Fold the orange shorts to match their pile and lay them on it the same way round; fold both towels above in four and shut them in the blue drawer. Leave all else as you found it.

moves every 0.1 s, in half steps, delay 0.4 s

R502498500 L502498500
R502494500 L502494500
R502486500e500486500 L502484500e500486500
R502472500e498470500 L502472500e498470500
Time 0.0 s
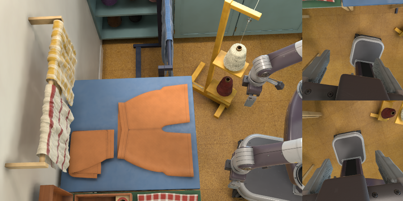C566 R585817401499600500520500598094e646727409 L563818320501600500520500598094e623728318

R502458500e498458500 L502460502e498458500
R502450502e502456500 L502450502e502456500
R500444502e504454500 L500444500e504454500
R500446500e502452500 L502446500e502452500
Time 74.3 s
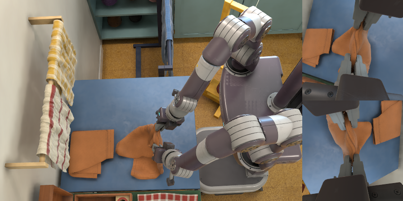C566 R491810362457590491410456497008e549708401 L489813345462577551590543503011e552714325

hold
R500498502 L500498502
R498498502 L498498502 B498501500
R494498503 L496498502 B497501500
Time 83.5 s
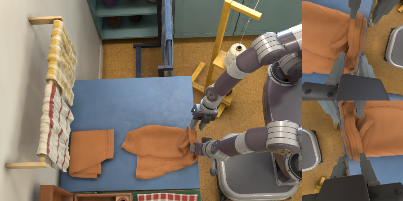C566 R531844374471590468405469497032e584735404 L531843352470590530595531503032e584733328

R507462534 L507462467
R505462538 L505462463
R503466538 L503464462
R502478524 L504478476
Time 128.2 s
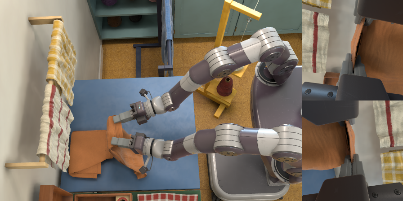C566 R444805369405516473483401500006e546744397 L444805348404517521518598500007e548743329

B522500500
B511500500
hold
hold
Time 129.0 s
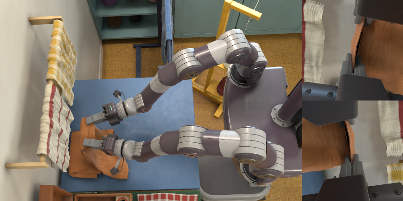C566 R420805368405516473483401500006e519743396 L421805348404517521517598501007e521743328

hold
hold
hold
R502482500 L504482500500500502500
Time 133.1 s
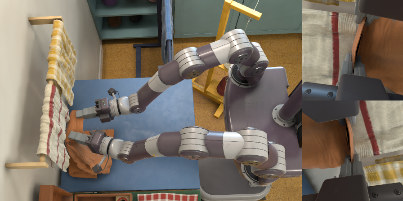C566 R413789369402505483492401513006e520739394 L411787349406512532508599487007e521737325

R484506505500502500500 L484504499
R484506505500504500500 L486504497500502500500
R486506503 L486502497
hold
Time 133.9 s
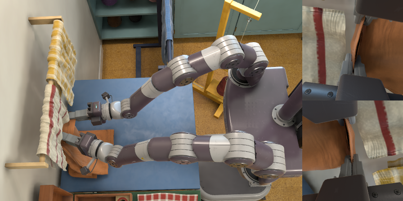C566 R404794369401505488493401515006e514749393 L401792350408512536507599485007e513747324

L502498498
R500500504
R492504505496502500500 L492498499498502500500
R482506506494504499500 L480500500494504501500
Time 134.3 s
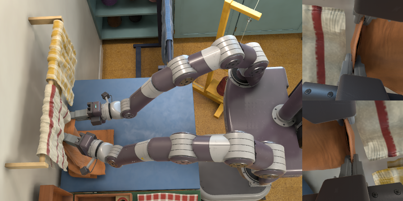C566 R405794369401505488493401515006e514749393 L401792350407512536507599485007e513747324

R478512504494506499500 L474504498494504499500
R480516504494506499500 L478506498494504499500
R486516501496502498500 L484510497496502498500
R488518503500500498500 L490514495500498498500
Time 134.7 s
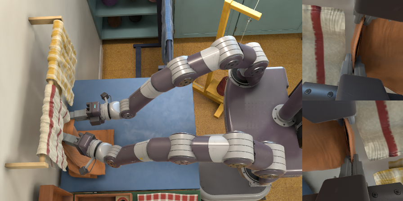C566 R403795369401505489493402516006e514750393 L400792350408512537507598484007e513748324

R490524503504498496500 L491520495504496498500
R490528503504496496500 L491528495504496498500
R492530503504496496500 L493532495504496496500
R494530503504498496500 L497532494504496496500
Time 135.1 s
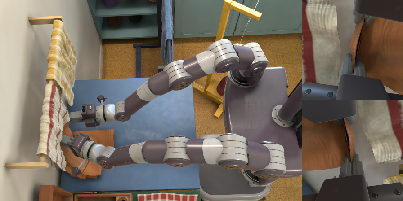C566 R398798369401506491492402520006e511755392 L395794350409515538508598480007e509753323

R498530502504496496500 L501530494506494497500
R500526502506496495500 L503528494506494497500
R500526504506494495500 L506530495506494495500
R500528504506494495500 L506528495506494497500
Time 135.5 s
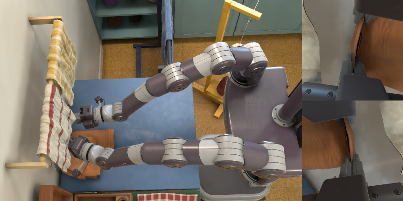C566 R396804369401509488489402516006e509760392 L392801349408517536511598483007e507759323

R500526504506494495500 L506530495506492497500
R502526502506494495500 L508528495506492495500
R510526501506494495500 L516530495503494494500
R518528502503496494500 L524530494503494494500
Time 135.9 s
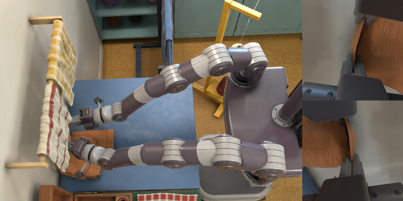C566 R395809368402512484486402512006e508764393 L392808348407518533514598488007e507763324

R528528501503496492500 L534528495503494494500
R538528503503496492500 L542528496503494492500
R545528504503496492500 L548530498503496492500
R547532504503496492500 L550532497501496492500
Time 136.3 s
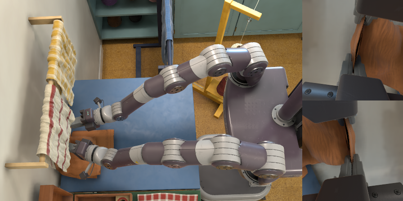C566 R396815368403516481482402507006e507767394 L394814348406520529518598492007e507767325

R544534502503496490500 L548536498503496490500
R544536502503496488500 L548538498503496488500
R546536502503496488500 L548538496503496488500
R548536502503496490500 L550538497503496490500
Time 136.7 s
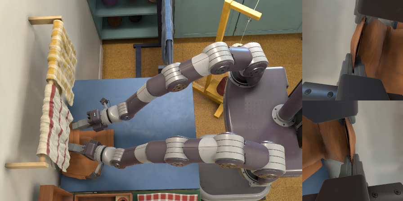C566 R403822368405522478476403505006e509764394 L402821348407524526524597495007e510764326

R544536502503498490500 L548538498503496490500
R542536502503498488500 L546536498503496488500
R538532503501498490500 L542534498503498490500
R534530503501498492500 L536530499501498492500
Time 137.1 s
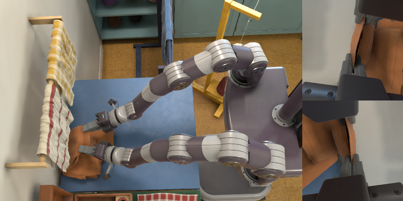C566 R412829368408530475469405502006e511761395 L412829347408531524531595498007e513761327

R532528503501498492500 L534528499499498492500
R530526503501500492500 L532526499499500492500
R530524503501500492500 L530524499501500492500
R528524503499500492500 L528524499501498492500
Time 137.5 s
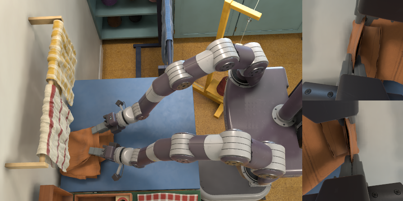C566 R420836368411537474462407500006e513760394 L421837347410537523538593501007e515761328

R524522504499500492500 L528522499501498492500
R522520504501498492500 L524520500499498492500
R516514503 L516512499
L508504499500500498500
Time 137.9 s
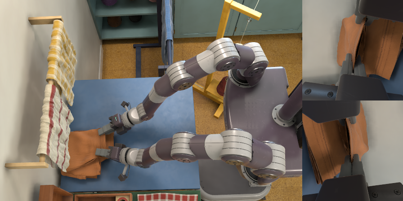C566 R426842368413542474457410499006e514760394 L426842348412542522543590501007e516761329

hold
hold
R490484503500502504500 L492484499500500504500
R478468502499502510500 L480468498501500510500
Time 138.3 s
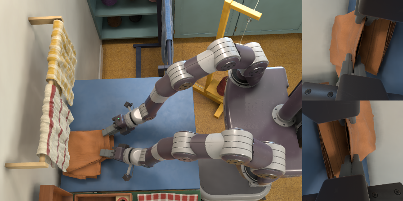C566 R430846368415545473454411498006e514761394 L430846348413545521546589501007e516761329

R474458502499500512500 L476458498499500512500
R476456502501500512500 L478454498499500512500
R478450502501500512500 L478450498499500512500
R478448502499500512500 L480448498501500512500
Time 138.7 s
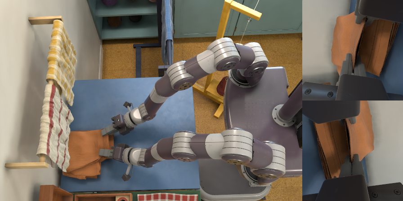C566 R428843368414543473456410499006e514761394 L428844348412543521544590502007e516761329

R480444502499500514500 L482444498501500514500
R480442502499500514500 L484442497499500514500
R482436502499502514500 L484436497499500512500
R484434501499502514500 L486434497499500512500
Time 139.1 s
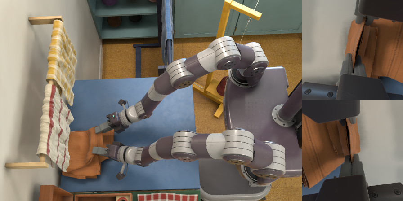C566 R423834368411535473463407499006e514758395 L423834348409535521536593501007e516758329

R488432501501500512500 L488432497501500514500
R492432503501500512500 L494432497501500514500
R500434502501500510500 L502434498499498510500
R506432501499500508500 L508432497499498508500
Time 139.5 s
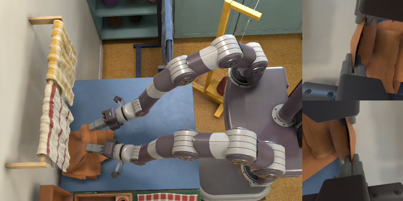C566 R418822368407526473473404500006e514754395 L419822348406527521528596501007e517754328

R512432503499502508500 L514430497501500508500
R518432502501502508500 L518430496501500508500
R520436500501500508500 L522436496501500506500
R522440502501500506500 L524440498501500506500
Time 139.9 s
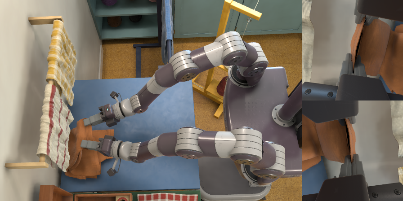C566 R417808368406520472480402499006e516747396 L417808347404519521520598500007e519747328

R524446504501500506500 L526446498501500506500
R528450503502500504500 L528452499503500506500
R532452503502502504500 L532456499
R534454503502502504500 L536458499504500504500
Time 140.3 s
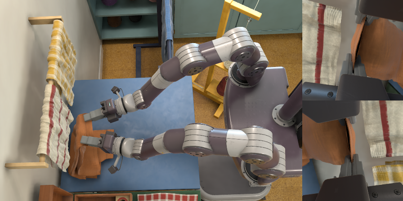C566 R420794368405515472485401499006e521737397 L421794347403515521515599501007e524737328

R534462501502500504500 L536464499504500504500
R532472501504500504500 L534472499502500504500
R530480503 L532480499502500504500
R530484503 L532488499
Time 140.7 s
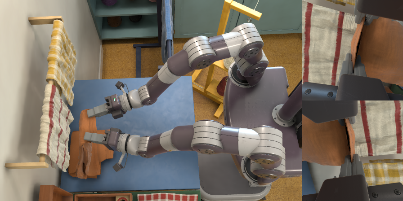C566 R427784368405512473488401498006e527729398 L427785347403512521512599502007e530730327

R530488503 L532490499
R530490503502500502500 L530492499502500500500
R528492503e520494502 L530494499
R526496502e518494502 L528496499
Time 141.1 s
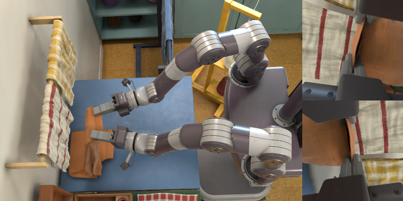C566 R433779368404512473489401496006e533723399 L434780347403509521510599504007e536724327

R518498502502502500500e510496501 L518496498
Re502498500 L508496497502500502500
hold
hold
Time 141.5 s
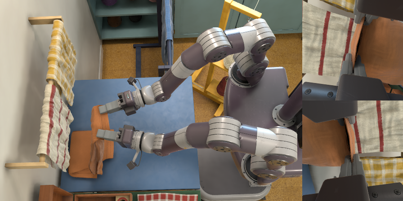C566 R439778368404511473490401495006e538720399 L440779348403509521511599505007e540722327

hold
hold
hold
hold
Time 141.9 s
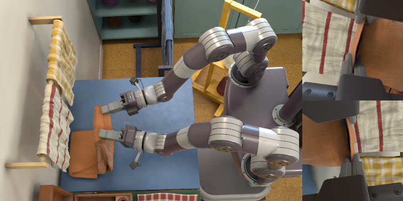C566 R440777368404512473489401494006e539720399 L441778347403509522510599506007e541721327

hold
hold
hold
hold
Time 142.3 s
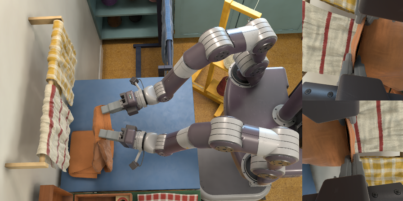C566 R440777368404512473489401494006e539720399 L441778347403509522510599506007e541721327

hold
hold
hold
hold
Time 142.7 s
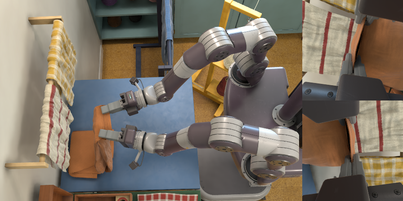C566 R440777368404512473489401494006e539720399 L441778347403509522510599506007e541721327

hold
hold
hold
hold
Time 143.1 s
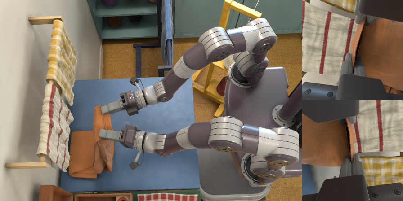C566 R440777368404512473489401494006e539720399 L441778347403509522510599506007e541721327

hold
R508490503 L510492499
R516484503 L516484499
R520480502 L522480500
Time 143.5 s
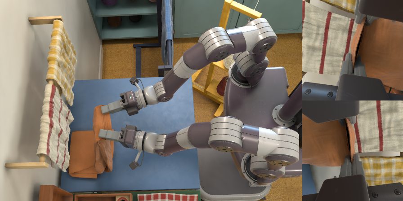C566 R440777368404512473489401494006e539720399 L441778347403509522510599506007e541721327

R520480502 L522480500
R518480502 L520482500
R516482503 L518484498
R512490503 L512490499
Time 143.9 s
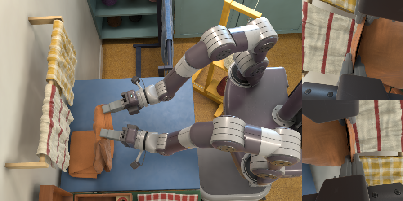C566 R442776368404512473489401495006e541718400 L442777347403509521510599506007e543720327

L506494499
R502498502
hold
hold
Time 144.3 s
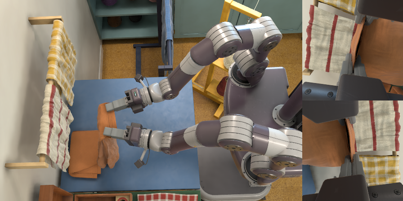C566 R446772368404512473489401494006e545715401 L446773348403509521510599506007e547717326

hold
hold
hold
hold
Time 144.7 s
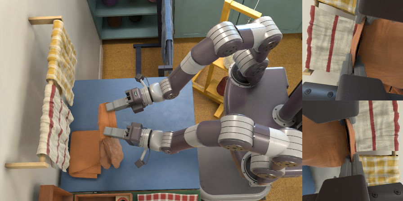C566 R446772368404512473489401494006e545715401 L446773348403509522510599506007e547717326

hold
hold
hold
hold
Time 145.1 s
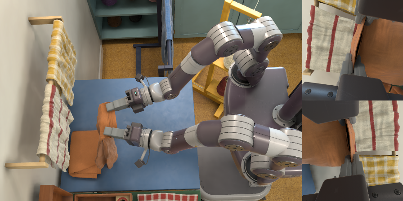C566 R446772368404512473489401494006e545715401 L446773348403509522510599506007e548717326

hold
hold
hold
hold
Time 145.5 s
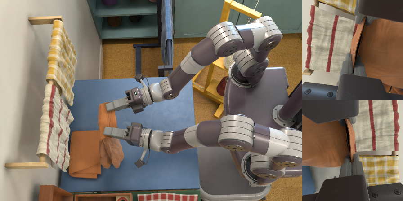C566 R446772368404512473489401494006e545715401 L446773348403509522510599506007e548717326

hold
hold
hold
hold
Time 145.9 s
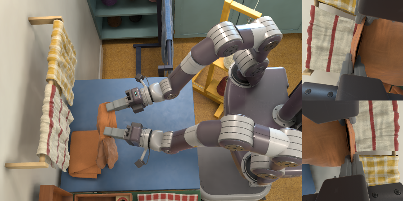C566 R446772368404512473489401494006e545715401 L446773348403509522510599506007e548717326

hold
hold
hold
hold
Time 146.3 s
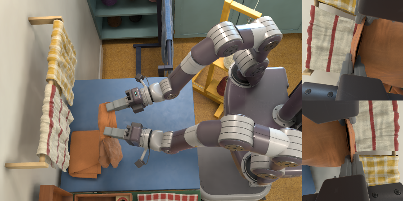C566 R446772368404512473489401494006e545715401 L446773348403509522510599506007e548717326

hold
hold
hold
hold
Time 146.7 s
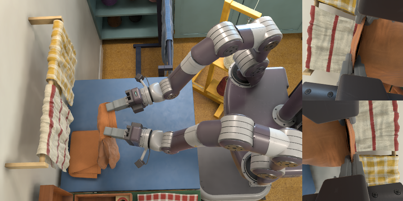C566 R446772368404512473489401494006e545715401 L446773348403509522510599506007e548717326

R512506503 L514506499
R522514502498500500500 L524512500498500500500
R526516502 L526516500
R522516502 L522516498e496502502
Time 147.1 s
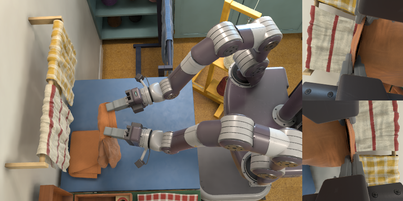C566 R446772368404512473489401494006e545715401 L446773348403509522510599506007e548717326

R516518503498500502500 L516516499498500500500e490502503
R510520503e498516498 L512518499e486502503
R504520502498500500500 L508520499498500500500e486508503
R502520502e496510500 L504518500498500502500e490514503
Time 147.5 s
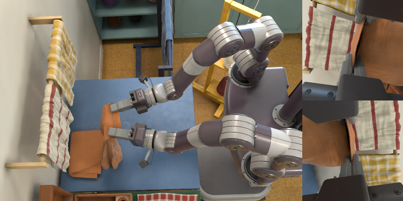C566 R450775368404512473489401495006e546715401 L450776348403509521511599505007e548717326

R500520504496500500500e484512495 L500518500496500502500
R498520504e484516495 L498518500496500500500e488510501
R496518502496502500500 L496516500
R494514503 L496512498498500500500
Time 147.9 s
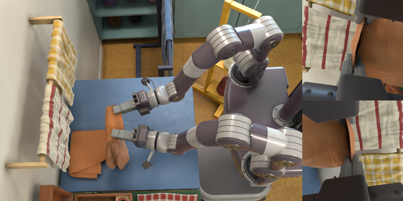C566 R451779368404511473489401497006e545718400 L452780348403510521511599503007e546717327

R490510503496502500500 L492506499496502502500
R484508503496502502500 L484504499496502502500
R474506504496502502500 L474504498496502500500
R468504503496504502500 L468502497496502500500
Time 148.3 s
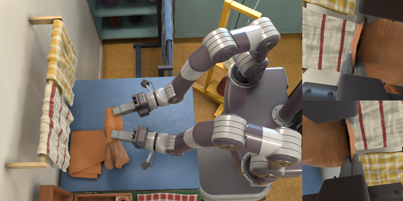C566 R450784369404511473489401499006e542721399 L450784348403510521511599501007e544720328

R462504501 L462498497496502502500
R460502502498504500500 L460500498496502502500
R460502502496504500500 L458500498496502502500
R462502503 L460500498
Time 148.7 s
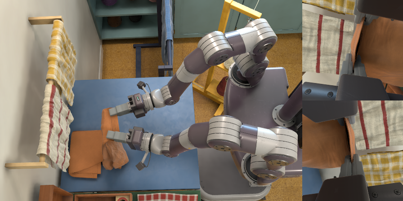C566 R445785369404509473490401502006e539724398 L445785348403510522510599498007e540722328

R464502503496502502500 L464498497498502500500
R464502501496504502500 L464498497496504500500
R464502501496504500500 L464500497
R464502501 L463500495496502502500
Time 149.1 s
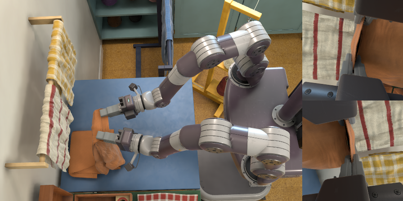C566 R436786368403508475491401505006e534728397 L436786348403510523509599495007e535726327

R464502503498504500500 L463498495496502500500
R464502503496504500500 L464498497498504500500
R466502503496504500500 L466498497498504500500
R468502505496504500500 L468500499
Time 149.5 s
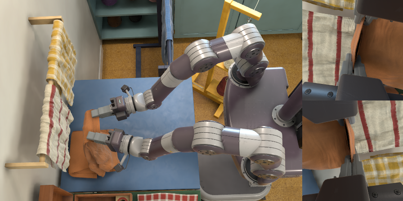C566 R428787368403507477491401507006e529732396 L427786348404510525509599493007e530729326

R472504507498504500500 L470500499496502502500
R476504506498504500500 L472498501496504502500
R480506506496506500500 L478502500496504500500
R485508507496508500500 L480504502498504500500
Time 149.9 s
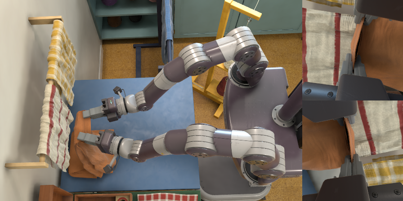C566 R420788368403506478491401509006e524736396 L419786347404511527509599491007e525732326

R487512507496508500500 L482506502498506500500
R487512507496506500500 L484508501496506502500
R489512507498506500500 L484508501496506502500
R489512509498508500500 L484506501496506500500
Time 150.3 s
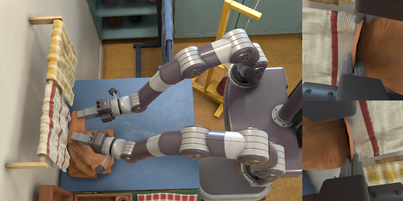C566 R414789368402506481492401512006e521739395 L413787348405511529508599488007e521736325

R489510507 L486506501498506500500
R487508507498504500500 L486504499
R487506507 L486504499
R489506507 L486504499
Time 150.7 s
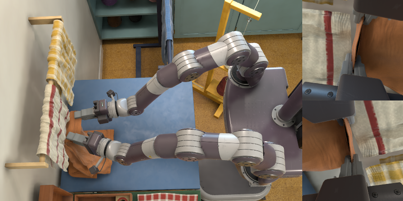C566 R411792369401506485492401514006e519743394 L408789349406512533507599486007e518740325

R488504505500504500500 L486502499500502500500
R488504505 L488502497
R492502505
R498500504 L500496496500500502500
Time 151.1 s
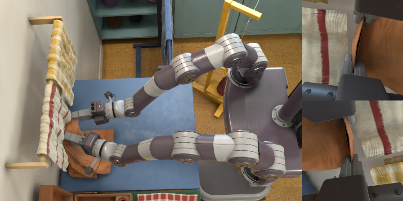C566 R408793369401505487493401515006e517746393 L405791350407512535507599485007e515743324

hold
L504496498
hold
hold
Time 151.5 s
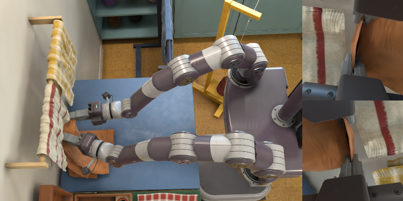C566 R405794369401506488493401515006e515748393 L402792350408512536507599485007e513746324

hold
hold
hold
hold
